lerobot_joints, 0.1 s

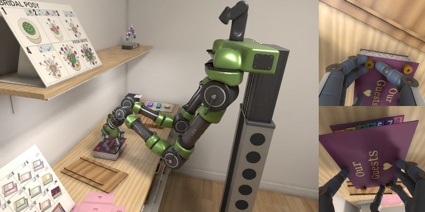R joints -10 20 93 11 -71 -159, 634 -46 64, -3 41 -91, -100 2 4, 92, tips 0 -55 146, 12 55 146, -12 53 147. L joints -21 18 99 -16 -81 -158, 596 56 62, 0 0 -100, 100 7 0, 14, tips 0 15 145, 12 -17 147, -12 -14 147. Torso joints 564. Base. Camera 155 1094 760, 17 -92 -36, -98 -20 6
{"right_j1.pos": -9.9, "right_j2.pos": 20.5, "right_j3.pos": 93.3, "right_j4.pos": 11.4, "right_j5.pos": -71.4, "right_j6.pos": -158.9, "right_grip.pos": 73, "right_thumb_x.pos": 0.0, "right_thumb_y.pos": -55.2, "right_thumb_z.pos": 145.9, "right_index_x.pos": 11.5, "right_index_y.pos": 55.0, "right_index_z.pos": 146.1, "right_middle_x.pos": -11.5, "right_middle_y.pos": 53.2, "right_middle_z.pos": 146.9, "left_j1.pos": -20.9, "left_j2.pos": 18.4, "left_j3.pos": 99.0, "left_j4.pos": -16.0, "left_j5.pos": -80.5, "left_j6.pos": -157.7, "left_grip.pos": 11, "left_thumb_x.pos": 0.0, "left_thumb_y.pos": 15.5, "left_thumb_z.pos": 144.8, "left_index_x.pos": 11.5, "left_index_y.pos": -16.9, "left_index_z.pos": 146.8, "left_middle_x.pos": -11.5, "left_middle_y.pos": -14.1, "left_middle_z.pos": 146.8, "t1.pos": 563.7, "forward.pos": 0.0, "left.pos": 0.0, "turn_left.pos": 0.0}

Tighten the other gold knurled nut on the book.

{"right_j1.pos": -9.9, "right_j2.pos": 20.4, "right_j3.pos": 92.6, "right_j4.pos": 11.4, "right_j5.pos": -71.3, "right_j6.pos": -159.0, "right_grip.pos": 72, "right_thumb_x.pos": 0.0, "right_thumb_y.pos": -53.6, "right_thumb_z.pos": 145.8, "right_index_x.pos": 11.5, "right_index_y.pos": 54.0, "right_index_z.pos": 146.5, "right_middle_x.pos": -11.5, "right_middle_y.pos": 53.0, "right_middle_z.pos": 146.9, "left_j1.pos": -20.9, "left_j2.pos": 18.5, "left_j3.pos": 98.9, "left_j4.pos": -16.1, "left_j5.pos": -80.6, "left_j6.pos": -157.6, "left_grip.pos": 18, "left_thumb_x.pos": 0.0, "left_thumb_y.pos": 18.9, "left_thumb_z.pos": 145.2, "left_index_x.pos": 11.5, "left_index_y.pos": -20.7, "left_index_z.pos": 146.0, "left_middle_x.pos": -11.5, "left_middle_y.pos": -20.0, "left_middle_z.pos": 146.4, "t1.pos": 563.2, "forward.pos": -0.1, "left.pos": -0.1, "turn_left.pos": 0.0}
